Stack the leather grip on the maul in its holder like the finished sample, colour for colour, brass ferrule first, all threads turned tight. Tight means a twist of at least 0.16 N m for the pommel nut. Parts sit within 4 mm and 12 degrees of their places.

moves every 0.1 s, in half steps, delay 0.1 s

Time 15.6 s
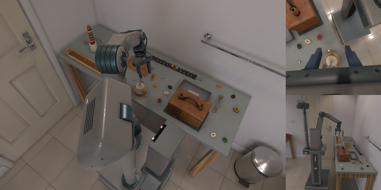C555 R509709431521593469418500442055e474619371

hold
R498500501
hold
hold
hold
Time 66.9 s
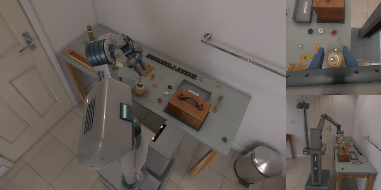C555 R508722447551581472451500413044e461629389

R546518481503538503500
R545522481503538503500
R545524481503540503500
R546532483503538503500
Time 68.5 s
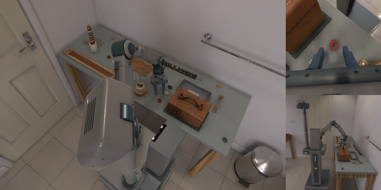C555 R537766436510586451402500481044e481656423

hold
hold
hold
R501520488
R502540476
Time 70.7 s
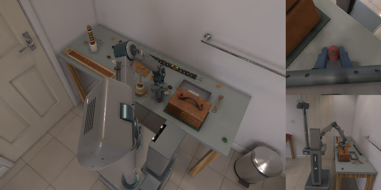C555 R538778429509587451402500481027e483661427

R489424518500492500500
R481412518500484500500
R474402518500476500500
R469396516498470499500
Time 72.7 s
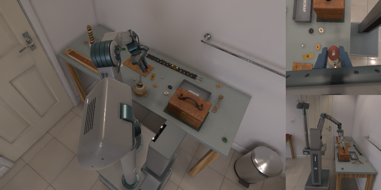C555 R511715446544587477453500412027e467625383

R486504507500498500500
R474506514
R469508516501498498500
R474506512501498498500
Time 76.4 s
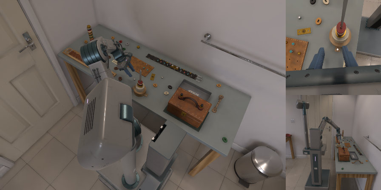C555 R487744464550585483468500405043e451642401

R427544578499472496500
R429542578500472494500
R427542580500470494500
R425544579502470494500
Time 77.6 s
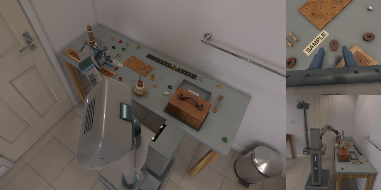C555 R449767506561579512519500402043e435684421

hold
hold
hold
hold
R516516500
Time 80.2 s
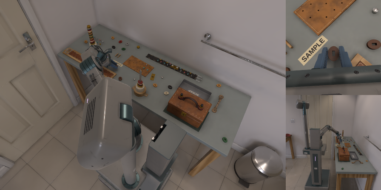C555 R457770505561579511518500402027e436683421

R553426442500520500500
R560428438500522500500
R561428436500522500500
R561426436498522499500
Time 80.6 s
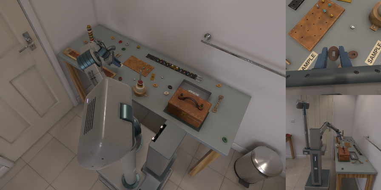C555 R466755494561579504506501400027e438666415

R561428436498520499500
R561428436500520500500
R561428436500522500500
R558426437498522499500
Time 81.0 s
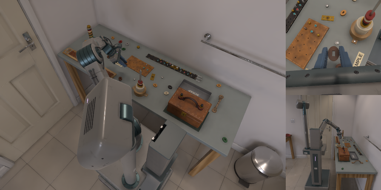C555 R479740481561579495492501400027e443651406

R558428437498520499500
R558428437500520500500
R559428435500522500500
R561432436498522499500e531456455
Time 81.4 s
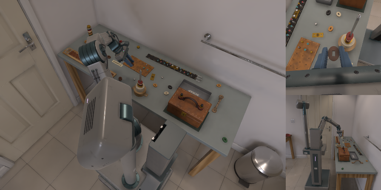C555 R491725468560579487478500403027e451638397

R561442434498522499500
R562468432500522500500
R561494436500522500500
R548508451498516499500
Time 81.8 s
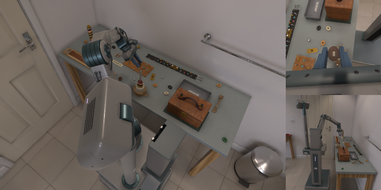C555 R503714454557579477463500407027e458630388

R530506467498510499500
R513502483501506498500
hold
R500502500500500500500
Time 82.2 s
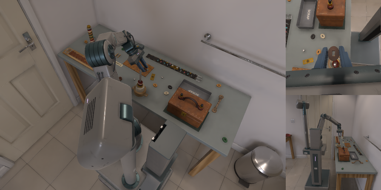C555 R510715446555579472455500411027e461628386

hold
R498500501
R488502507500502500500
R476506512
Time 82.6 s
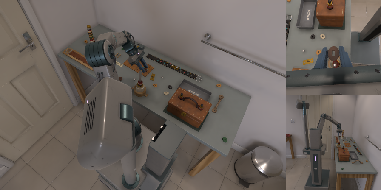C555 R510715446555579472455500411027e461628386

R473508515500502500500
R476506512500502500500
R485504508
R490502506500502500500
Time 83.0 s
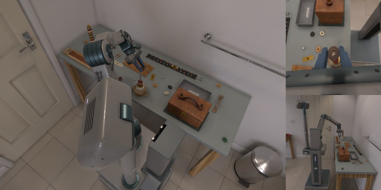C555 R506716449555579471453500412027e459630389

R496506501
R500510500
R500512500
R500510500
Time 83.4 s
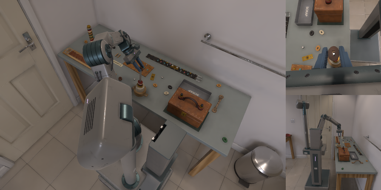C555 R504718449554579470452500412027e458631390

R500508500
hold
R500500500
hold
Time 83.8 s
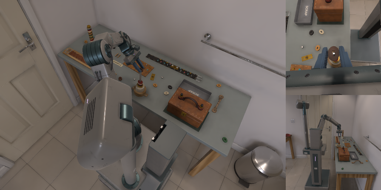C555 R504719450554579471452500412027e457631391

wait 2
R500510500
R500522500
R500540500
R500554500
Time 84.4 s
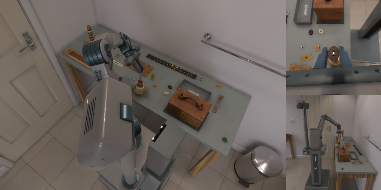C555 R504722450554579470452500412027e457632391

R500572500
R500582500
R500584500
R500574500e478536534
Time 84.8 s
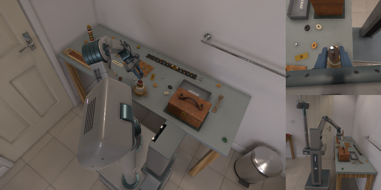C555 R504737449554578470452500412027e454637398

R500554500
R500532500
R500514500
R500504500500500500516
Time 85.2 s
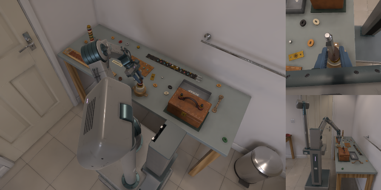C555 R504747449554579470452500412027e451643403

R500500500
hold
hold
R498496501
R485478508
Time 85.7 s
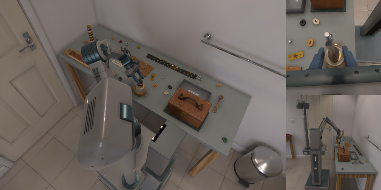C555 R504748449554579470452500412043e451644404

R473456515
R470432519
R477416517500498500500
R499400512
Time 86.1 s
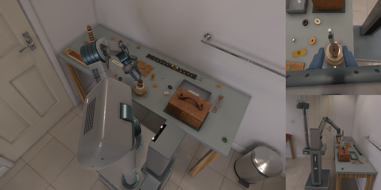C555 R500739452554579470452500412043e451641401

R525394507500496500500
R557408505500492500500
R581434507500490500500
R599478508498488499500
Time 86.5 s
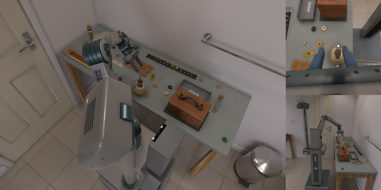C555 R504719454555579473456500410043e457632393

R608516508498486499500
R609538509500486500500
R611540509500484500500
R611542509500484500500e529518537
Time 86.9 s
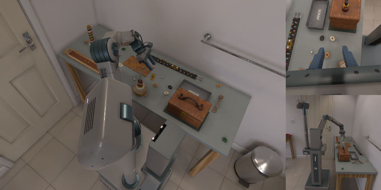C555 R526719456557579477464500407043e465632396

R609544509500484500500
R608542508500486500500
R609542509500486500500
R611542509501484498500
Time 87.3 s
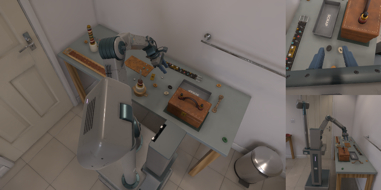C555 R548728457559579483474499404043e472636404

R609542509502484499500
R608542508502486501500
R609542511500486500500
R609542511500484500500
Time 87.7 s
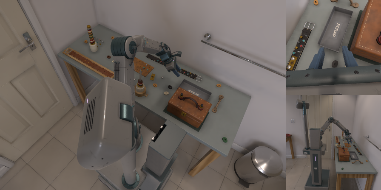C555 R571737459561579490484500401043e485641412

R609542511500484500500
R609542509502484501500
R609544511500484500500
R609542511500484500500
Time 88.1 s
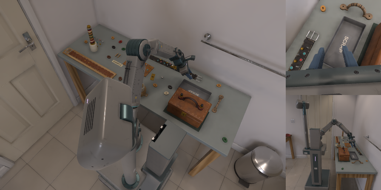C555 R594745461561579496494499400043e501649417

R609542511500486500500
R609542511502486501500
R607544510502484501500
R607542510500484500500
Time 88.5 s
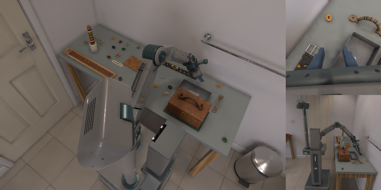C555 R616754463561579502504499400043e521659418

R606542512500484500500
R602542513502486501500
R592538511502488501500
R568528508500490500500
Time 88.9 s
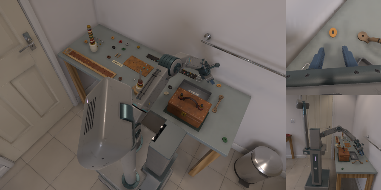C555 R639762464561579508514499401043e541673414

R544518508501492498500
R519508505
hold
hold
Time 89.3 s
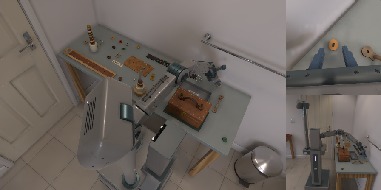C555 R649767465561579512520500402043e550683411

hold
hold
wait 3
R514516504
R529534508
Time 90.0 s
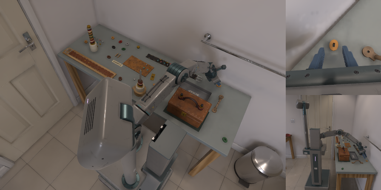C555 R649767465561579512520500402043e550682411

R537548508
R533544507
R522534504
R512524503
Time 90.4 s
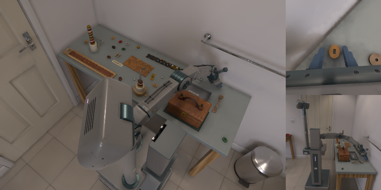C555 R656775467560579512519500402043e555696410

R504512501
R500508500
R500508500499500502479
hold
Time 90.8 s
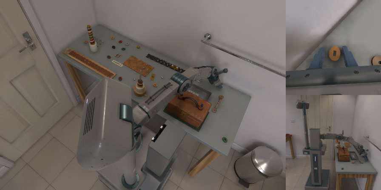C555 R657777467561578512519500402042e556701409

hold
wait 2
R502506494498500499492
hold
hold
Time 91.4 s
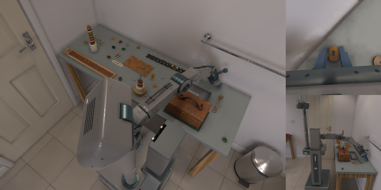C555 R657777467561579513520501402027e556701409

hold
R493482494498502501490
R483456493
R458436493500504500500
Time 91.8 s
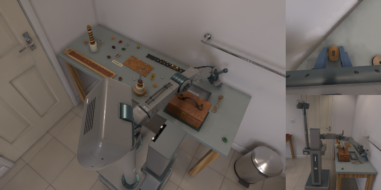C555 R657776467560579512519500402027e556699409

R431438487500508500500
R408446488500510500500e417388531
R396454484500512500500e404402534
R391456483500514500500e401412527
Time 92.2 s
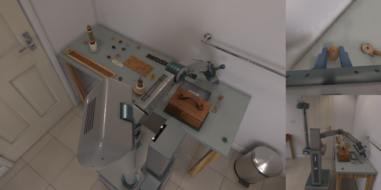C555 R644764465561579510516500401027e545678413

R391458481500516500500
R393456483500514500500
R391458483498514499500
R391458483498516499500
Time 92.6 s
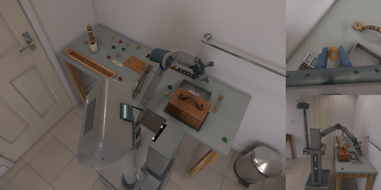C555 R622756462562579505506501400027e525661418

R391460483499516502500
R393460483499514502500
R393458483500514500500
R390458485500514500500
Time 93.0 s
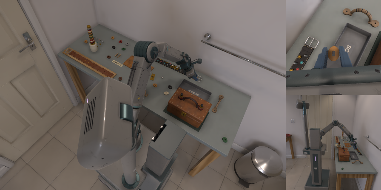C555 R600748459561579498496500400027e506650417

R388460486498514499500
R390460485498514499500
R390460485500514500500
R390460485500514500500
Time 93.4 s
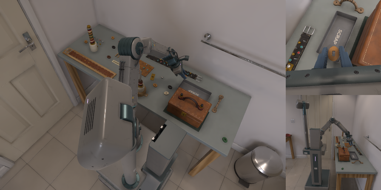C555 R577739456561579492487500401027e488642412

R390458485500514500500
R390460487500514500500e437474458
R390458487498514499500
R390460487498514499500
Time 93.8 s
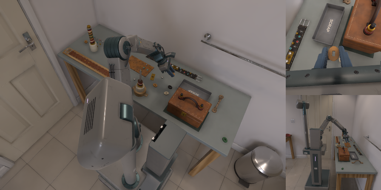C555 R555731453560579487478501402027e475635403

R390460487500514500500
R392460485500516500500
R392460487500514500500
R395462488499514502500
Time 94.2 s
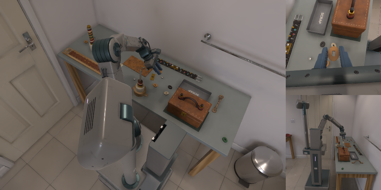C555 R532723450559579481468501405027e466630393

R406464489499512502500
R430474491498510499500
R454484496498506499500
R475492500
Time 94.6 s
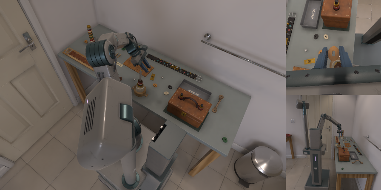C555 R514716447557579476461500408027e462627386

R492496500
hold
hold
hold
